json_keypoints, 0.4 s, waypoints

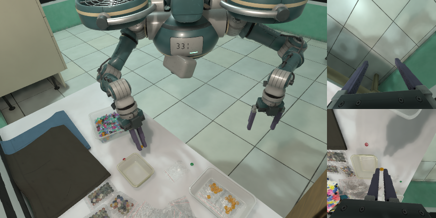R 423 -170 88, 21 20 -96, -67 74 1, 11. L 307 294 56, 0 0 -100, 0 100 0, 80. Camera 886 -41 692, -73 -6 -68, -4 100 -5
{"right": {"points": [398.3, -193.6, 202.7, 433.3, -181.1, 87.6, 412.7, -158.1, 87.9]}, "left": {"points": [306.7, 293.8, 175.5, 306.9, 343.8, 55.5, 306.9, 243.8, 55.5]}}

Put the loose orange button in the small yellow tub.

{"right": {"points": [462.8, -210.6, 162.5, 495.5, -194.7, 47.7, 481.9, -179.7, 47.7]}, "left": {"points": [306.6, 293.7, 174.7, 306.6, 343.7, 54.7, 306.6, 243.7, 54.7]}}
